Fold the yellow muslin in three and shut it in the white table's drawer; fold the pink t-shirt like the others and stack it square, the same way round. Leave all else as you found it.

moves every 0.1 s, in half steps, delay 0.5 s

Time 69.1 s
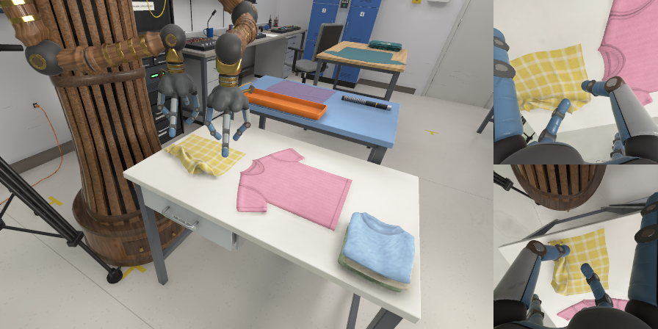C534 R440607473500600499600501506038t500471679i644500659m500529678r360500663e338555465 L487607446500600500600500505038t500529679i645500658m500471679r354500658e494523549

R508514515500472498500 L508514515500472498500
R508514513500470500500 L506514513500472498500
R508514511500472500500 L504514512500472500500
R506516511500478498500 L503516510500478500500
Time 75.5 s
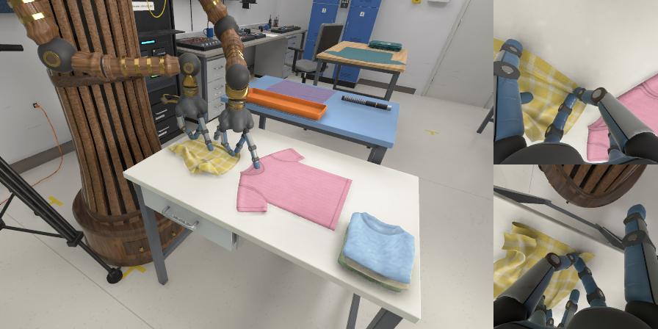C534 R449629483500600500576500565000t500494679i624500674m499506679r373500672e346554468 L493629456500600500576500565000t500508679i625500673m500490679r375500672e476536557

hold
hold
hold
hold
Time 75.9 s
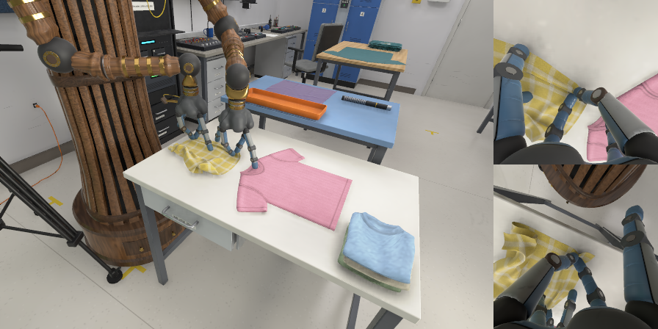C534 R449629483500600500576500565000t500494679i623500675m499506679r374500673e346554468 L493629456500600500576500565000t500508679i617500677m500490679r384500677e476536557

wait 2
R496502499 L498500500
R496498499 L496496501
R496490499 L496490499
R496484499 L495486497
R495482497 L495482497
R495484497 L496482499
R498484498 L498484498
R498484498 L498484498
R498486498t500524484m501467475r497500498 L496486499
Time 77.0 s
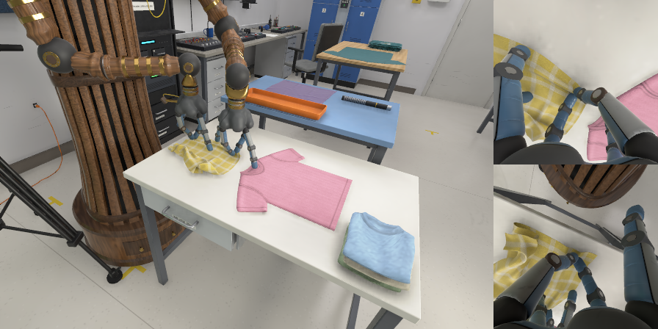C534 R449628483500600500576500565000t500494679i624500674m499506679r374500673e345554468 L493628456500600500576500565000t500508679i616500677m500490679r384500677e476536557

R498490498i506500496 L496490499
Rt500518488i502500499m501475482r501500500
Rt500510493i498500501m501485490r504500502
Rt500505496i496500502m500492494r505500503
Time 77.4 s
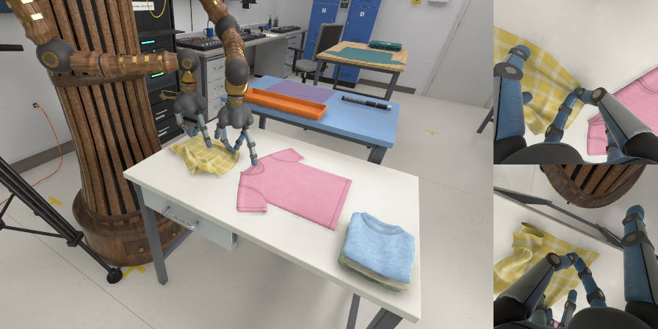C534 R448625482500600500576500565000t500494679i624500674m499506679r374500673e345554468 L493625456500600500576500565000t500508679i616500677m500490679r384500677e477536557

Rt500501498i501500500m500498498r497500498
Ri505500497r489500493
Ri509500494r486500491
Ri510500493r485500490
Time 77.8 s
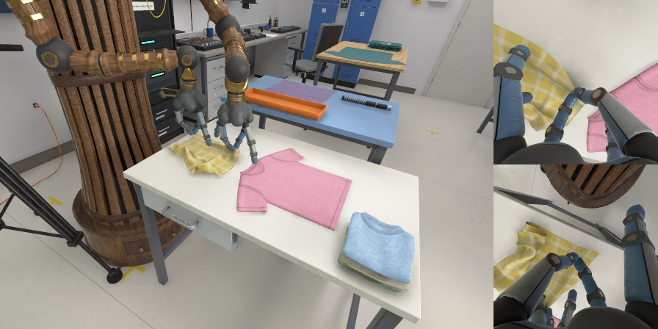C534 R448623482500600500576500565000t500494679i624500674m499507679r374500673e345554467 L492623455500600500576500565000t500508679i616500677m500490679r384500677e477535557

Ri511500492r487500491
Ri510500493
Ri508500494r493500495
Rr494500496
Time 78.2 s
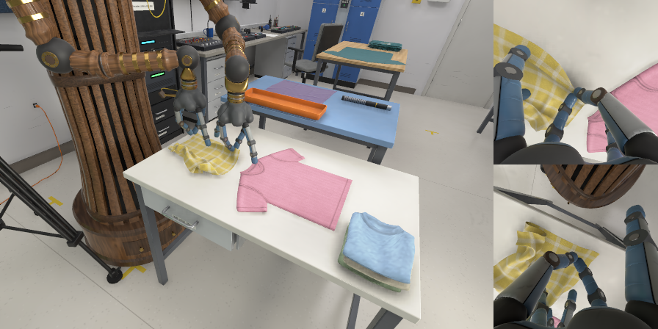C534 R448623482500600500576500565000t500492679i625500674m499508679r380500676e345554468 L492623455500600500576500565000t500508679i616500677m500490679r384500677e477535557

Ri505500496
hold
hold
hold
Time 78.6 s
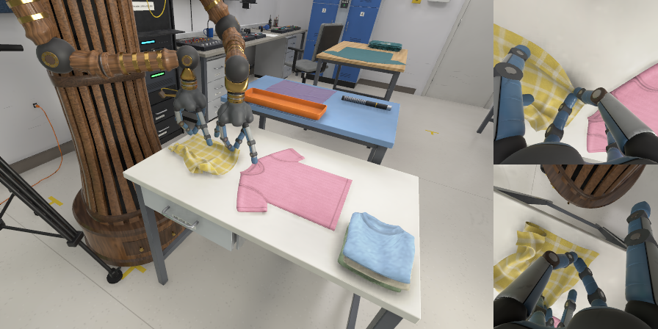C534 R448623482500600500576500565000t500492678i631500670m499508679r368500669e345554468 L492623455500600500576500565000t500507679i616500677m500490679r384500677e477535557

Ri505500496
Rt500502498m500498498
hold
hold
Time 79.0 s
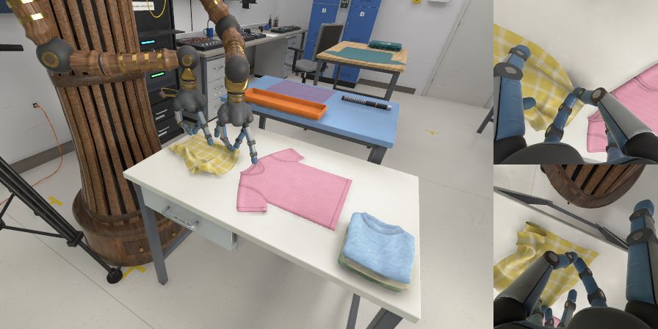C534 R448623482500600500576500565000t500492678i633500668m499508678r363500665e345554468 L492623455500600500576500565000t500507679i616500677m500490679r384500677e477535557

Rt500502499
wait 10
Rm501497499
hold
hold
Rt500503499m500497498
Rt500501499i505500496m500499498
Rt500491501i509500493m500509501r497500497e501500508
Rt500480502m500522502r493500494
R498498502t500479501i506500495m500527502r492500493
Rt500482500i505500496m500520501
Ri505500495m500510500
Rt500496500m500503500
hold
Rm500499500
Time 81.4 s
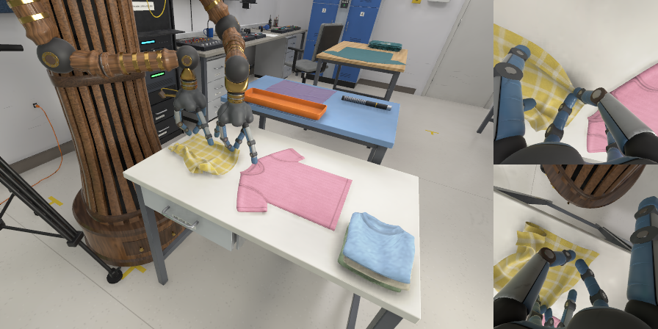C534 R448623482500600500576500565014t500482679i639500664m500516678r360500663e345554468 L492623455500600500576500565000t500507679i616500677m500490680r384500677e477535557

R500498502
R502500502t500501500
R502500502
R502500502
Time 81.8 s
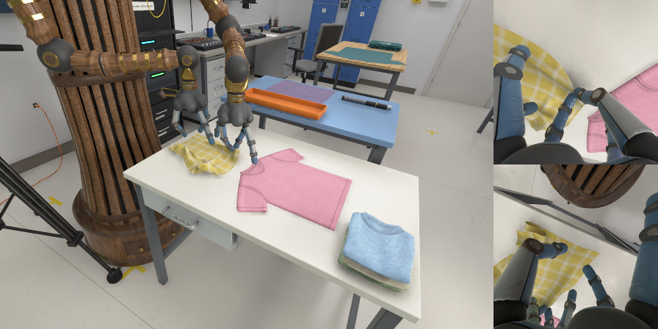C534 R448623482500600500576500565051t500465679i644500659m500535679r355500658e345554468 L492623455500600500576500565000t500507679i616500677m500490680r384500677e477535557

R505500503
R505500503
R502500502
R502502502
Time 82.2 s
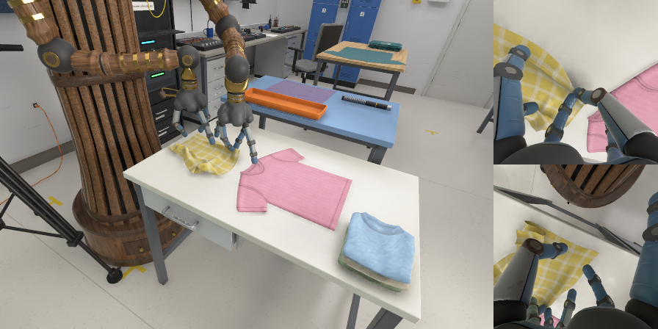C534 R449623482500600500576500565050t500465679i646500657m500534679r354500658e345554469 L492623455500600500576500565000t500507679i616500677m500490680r384500677e477535557

R502502502
R502500502
R502500502
R500502502
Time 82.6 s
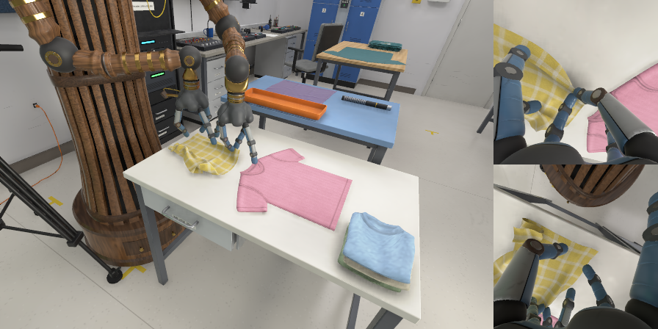C534 R450623482500600500576500565049t500466679i646500657m500534679r354500658e347554469 L492623455500600500576500565000t500507679i616500677m500490680r384500677e477535557

R500502502
R500502502
R500504500
R498504500
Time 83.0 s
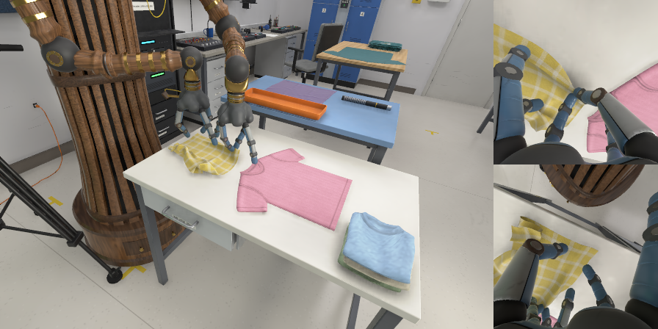C534 R451624483500600500576500565049t500466679i646500657m500534679r354500658e348553469 L492623455500600500576500565000t500507679i616500677m500490680r384500677e477535557

R498504500
R498504500
R498506500
R498508500
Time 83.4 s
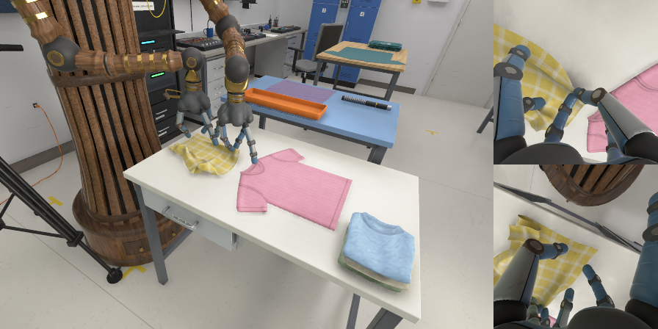C534 R452624483500600500576500565049t500466679i646500657m500534679r354500658e348553470 L492623455500600500576500565000t500507679i616500677m500490680r384500677e477535557

R498510500
R498510500
R498510500
R498506500
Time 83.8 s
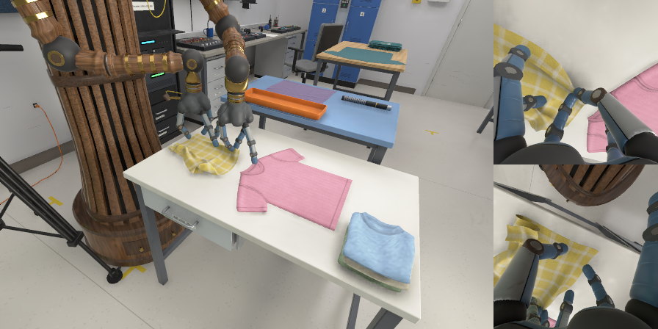C534 R452626483500600500576500565049t500466679i646500657m500534679r354500658e348553470 L492623455500600500576500565000t500507679i616500677m500490680r384500677e477535557

R496504501
hold
hold
Rt500502500m501499500
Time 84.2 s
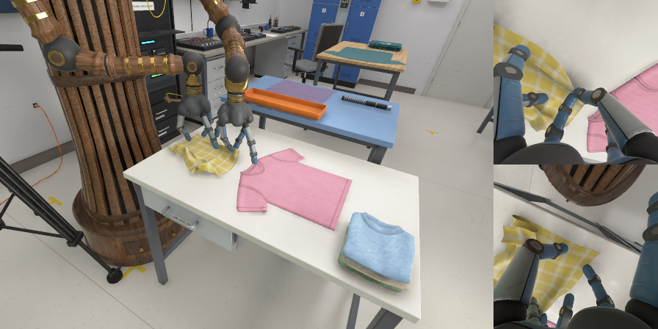C534 R452628483500600500576500565049t500466679i646500657m500534679r354500658e349553470 L492623455500600500576500565000t500507679i616500677m500490680r384500677e477535557

Rt500505500m500495500
Rt500505500
Rt500505500m500496500
Rt500505500m500496500
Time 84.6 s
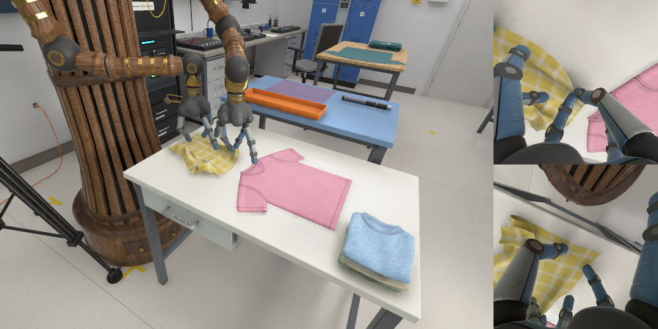C534 R452629483500600500576500565048t500466679i646500657m500534679r354500658e349553470 L492623455500600500576500565000t500507679i616500677m500490680r384500677e477535557

Rt500504500m500496500
Rt500504500m500496500
Rt500504500m500496500
Rt500504501m500496501
Rt500504501m500497501
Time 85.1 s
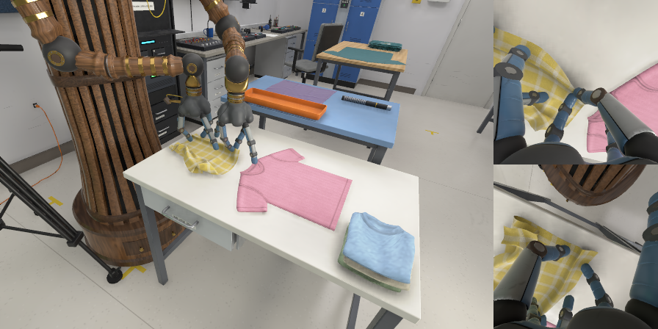C534 R452629483500600500576500565037t500472679i646500657m500529678r354500658e349553470 L492623455500600500576500565000t500507679i616500677m500490680r384500677e477535557

Rt500504501m500496501
Rt500505500m500495500
Rt500505500m500495500
Rt500505500m500495500
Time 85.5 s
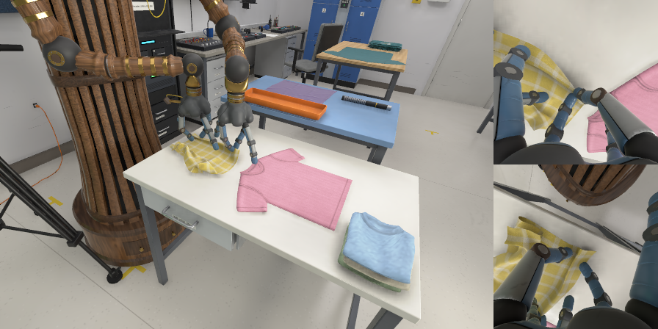C534 R452629483500600500576500565026t500478678i646500657m500524678r354500658e349553470 L492623455500600500576500565000t500507679i616500677m500490680r384500677e477535557

Rt500505500m500496500
Rt500505500m500496500
Rt500504500m500496500
Rt500504500m500496500
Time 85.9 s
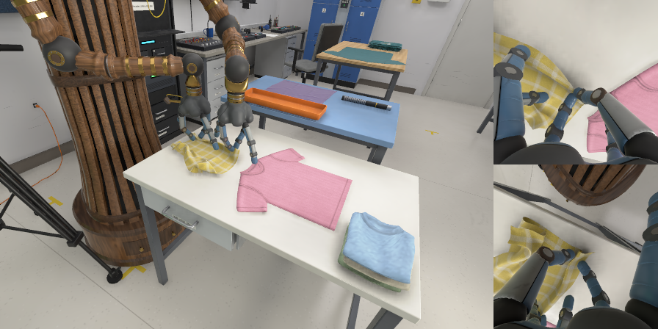C534 R452629483500600500576500565014t500484679i646500657m500518679r354500658e349553470 L492623455500600500576500565000t500507679i616500677m500490680r384500677e477535557

Rt500504501m500495500
Rt500508495i499500501m500490494r501500501
Rt500519488i495500504m500474483r507500506
Rt500528480i492500506m500461471
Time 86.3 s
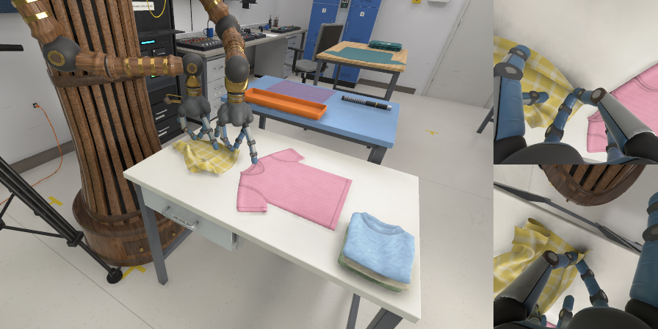C534 R452629483500600500576500565001t500492679i646500657m500512678r354500658e349553470 L492623455500600500576500565000t500507679i616500677m500490680r384500677e477535557

Rt500530480i492500506m500460470r508500506
Ri492500506r508500506
Ri492500505r508500506
Ri492500505r508500505
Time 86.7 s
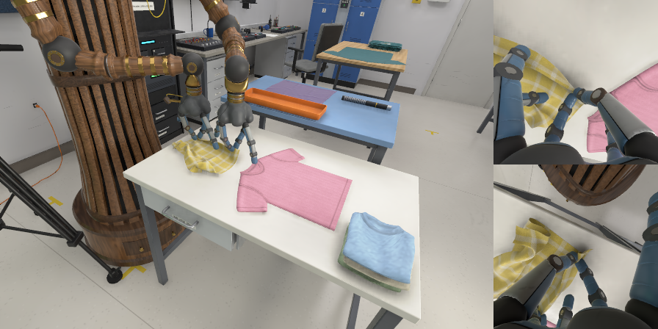C534 R452629483500600500576500565000t500493681i646500657m500512680r355500658e349553470 L492623455500600500576500565000t500507679i616500677m500490680r384500677e477535557

Rt500529479i492500505r508500505
Ri494500504r508500505
Ri494500504r508500505
Ri494500504r507500504
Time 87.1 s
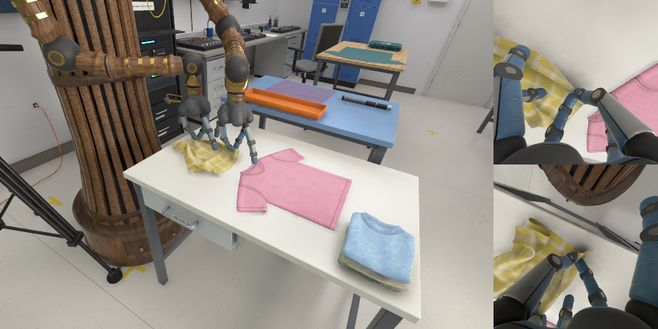C534 R452629483500600500576500565000t500493680i637500664m500511680r364500665e349553470 L492623455500600500576500565000t500507679i616500677m500490680r384500677e477535557

Ri494500504
Ri493500504
Ri493500503r502500501
hold
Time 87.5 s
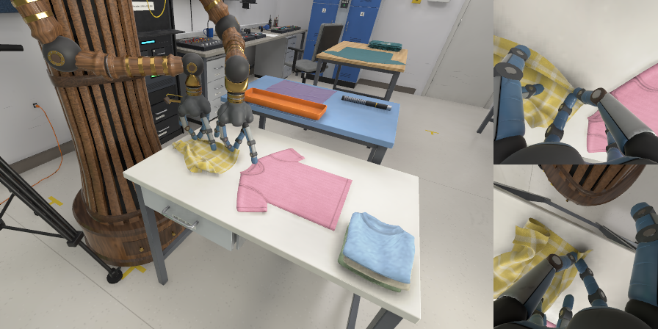C534 R452629483500600500576500565000t500493680i627500670m500511680r374500672e349553470 L492623455500600500576500565000t500507679i616500677m500490680r384500677e477535557

Ri498500501
Rr501500500
hold
Rr501500500
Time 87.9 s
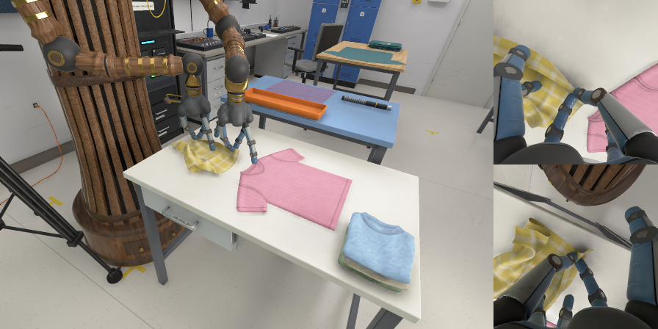C534 R452629483500600500576500565000t500493680i620500675m500511680r380500676e349553470 L492623455500600500576500565000t500507679i616500677m500490680r384500677e477535557

Rr502500501
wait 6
Re503500490
hold
Re504500485
hold
Re504498485
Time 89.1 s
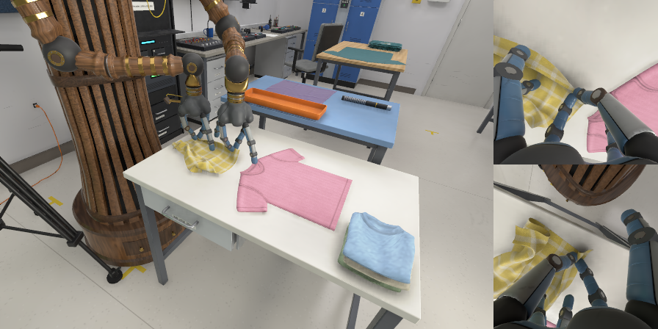C534 R452629483500600500576500565000t500493680i616500677m500511680r384500677e349553470 L492623455500600500576500565000t500507679i616500677m500490680r384500677e477535557

hold
Re506498485
R496506501500498500500
Re506500483
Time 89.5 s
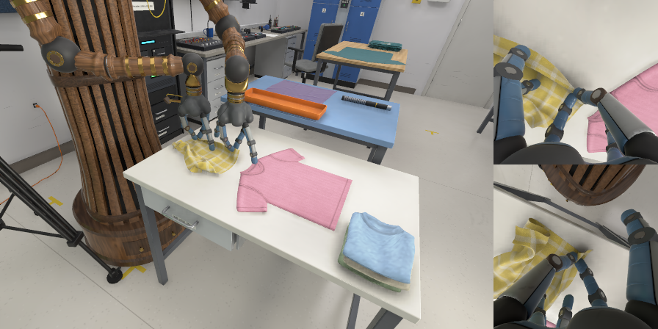C534 R452629483500600500576500565000t500493680i616500677m500511680r384500677e349553467 L492623455500600500576500565000t500507679i616500677m500490680r384500677e477535557

R496506501500500500500
Re506498485
hold
Re508498483
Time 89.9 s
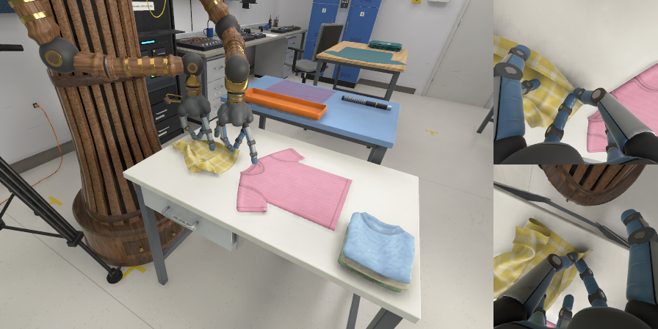C534 R452629483500600500576500565000t500493680i616500677m500511680r384500677e349553464 L492623455500600500576500565000t500506679i616500677m500490680r384500677e477535557

hold
Re507498481
hold
Re507496481
